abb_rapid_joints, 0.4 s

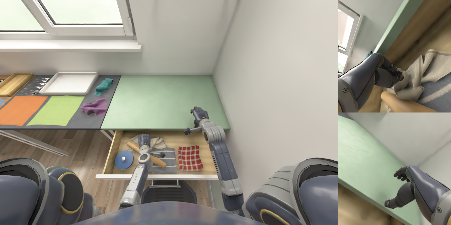R joints -30 -10 21 113 -2 -48 6, 474 -152 908, 34 3 -94, 94 10 34, 80, tips 15 0 124, 21 94 126, 3 95 125, -13 95 122, -27 94 107. L joints 29 -22 -33 80 -90 -21 70, 414 167 718, 33 29 -90, -94 0 -35, 0, tips 17 -39 123, 23 -50 125, 5 -42 123, -12 -54 120, -28 -49 109. Torso joints 645. Base. Head 0 54. Camera 105 0 1496, 58 0 -81, 0 -100 0
T_ROB_R: MoveAbsJ [-30.3,-9.6,20.9,113.1,-1.9,-47.5,6.0], vmax, fine, tool0;
T_ROB_R: g_MoveTo 79.8;
T_ROB_R: Set_thumb [14.7,-0.4,124.4];
T_ROB_R: Set_index [20.8,94.2,125.7];
T_ROB_R: Set_middle [3.5,94.6,125.2];
T_ROB_R: Set_ring [-13.0,95.0,121.7];
T_ROB_R: Set_little [-27.0,94.1,107.3];
T_ROB_L: MoveAbsJ [29.3,-21.7,-33.1,79.8,-90.3,-20.6,70.4], vmax, fine, tool0;
T_ROB_L: g_MoveTo 0.0;
T_ROB_L: Set_thumb [17.2,-38.7,123.2];
T_ROB_L: Set_index [23.3,-49.6,125.4];
T_ROB_L: Set_middle [5.3,-42.0,123.0];
T_ROB_L: Set_ring [-12.4,-54.3,120.3];
T_ROB_L: Set_little [-27.9,-48.8,109.3];
Set_torso [644.7];
Set_base [0.0,0.0,0.0];
Set_head [0.0,54.3];

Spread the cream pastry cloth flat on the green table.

T_ROB_R: g_MoveTo 79.9;
T_ROB_R: Set_thumb [14.8,-0.1,124.4];
T_ROB_R: Set_index [20.9,94.1,125.6];
T_ROB_R: Set_middle [3.5,94.8,125.2];
T_ROB_R: Set_ring [-13.0,95.3,121.6];
T_ROB_R: Set_little [-27.2,96.2,107.1];
T_ROB_L: MoveAbsJ [30.8,-24.5,-32.4,85.4,-80.3,-18.4,58.7], vmax, fine, tool0;
T_ROB_L: Set_thumb [17.8,-60.6,113.3];
T_ROB_L: Set_index [18.7,-32.9,118.3];
T_ROB_L: Set_middle [4.8,-40.4,121.7];
T_ROB_L: Set_ring [-12.4,-54.8,120.7];
T_ROB_L: Set_little [-27.8,-49.4,109.3];
Set_base [-0.1,0.0,0.0];
